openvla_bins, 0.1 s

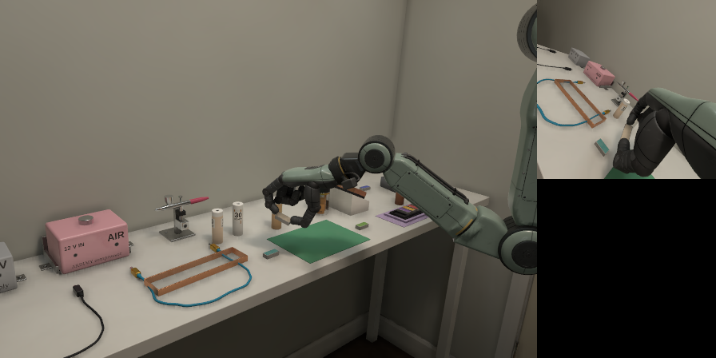R 34 92 1043, -37 86 35, -84 -47 28, 19, tips 22 30 129, 23 81 131, 8 54 76, -13 52 67. Base. Camera 1280, 3 -95 -31

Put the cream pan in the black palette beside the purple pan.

144 122 142 129 134 127 7 128 128 128 128 128 128 128 128 128 128 128 128 128 128 128
